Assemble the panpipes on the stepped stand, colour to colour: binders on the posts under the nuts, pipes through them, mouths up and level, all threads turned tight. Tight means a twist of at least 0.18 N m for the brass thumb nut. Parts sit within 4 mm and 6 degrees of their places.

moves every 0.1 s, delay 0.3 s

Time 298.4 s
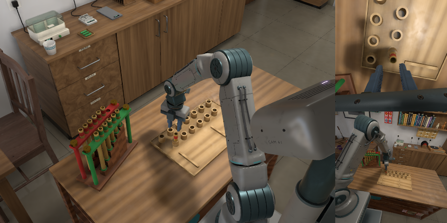C543 R511754489500600501588501453032e544632436

hold
hold
R500509500
R500517500
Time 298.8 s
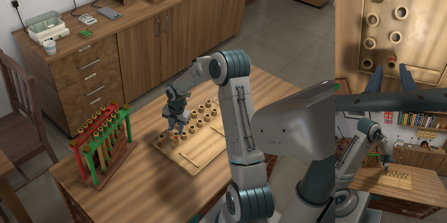C543 R511755489500600501588501453032e544633437

R500523500
R500522500
R500517499
R500510500
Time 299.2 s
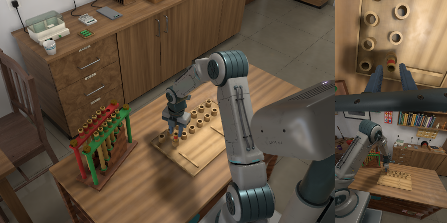C543 R511761489500600501588501453032e543637440

hold
R500501500
R500500500500500500479
hold
